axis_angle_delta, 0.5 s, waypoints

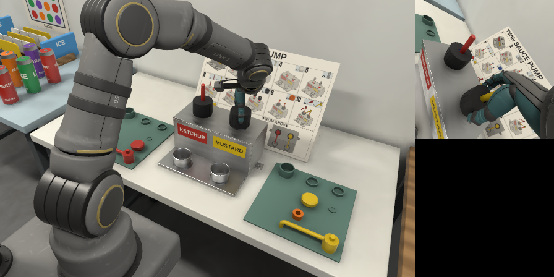R 548 -50 160, -1 -2 -100, 88 47 -1, 61, tips 13 2 105, 20 76 105, 5 77 106. Base. Camera -136 -322 616, 70 38 -60, 49 -87 2

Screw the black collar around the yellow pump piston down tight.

position: 0.0 -0.1 0.1; rotation: 0.02 0.00 1.00 63.5; gripper: 6.2; thumb: 0.0 0.1 0.0; index: 0.0 0.1 0.0; middle: 0.0 0.0 0.0
base: 0.0 0.0 0.0
